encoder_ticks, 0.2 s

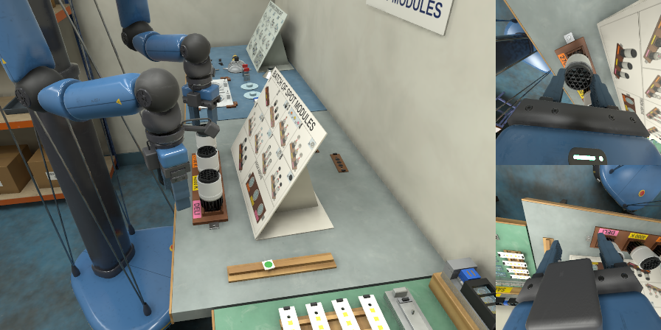R joints 6 1 103 0 -105 127, 440 -250 157, 0 0 -100, -74 67 0, 71. L joints -27 -11 111 0 -100 -68, 334 86 130, 0 0 -100, 100 -9 0, 48. Torso joints 835. Base. Camera 798 -732 605, -31 77 -56, 93 35 -4
2111,2063,3221,2049,857,3489,71,1740,1921,3309,2049,913,1270,48,835,0,0,2048

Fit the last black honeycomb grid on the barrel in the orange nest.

2111,2063,3221,2049,857,3489,71,1740,1921,3292,2049,930,1269,38,835,0,0,2048
